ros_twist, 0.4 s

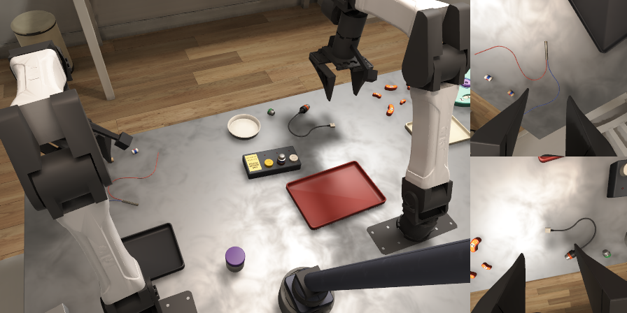R 399 -293 118, -4 5 -100, 1 100 5, 75. L 363 317 117, -1 2 -100, -64 77 3, 58. Camera -174 213 719, 60 -23 -77, -34 -94 1

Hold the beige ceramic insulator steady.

right_twist: {linear: {x: 0.000, y: 0.000, z: 0.000}, angular: {x: 0.00, y: 0.00, z: 0.00}}
right_gripper: {position: 0.075}
left_twist: {linear: {x: 0.084, y: -0.007, z: -0.050}, angular: {x: 0.03, y: -0.02, z: 0.67}}
left_gripper: {position: 0.047}
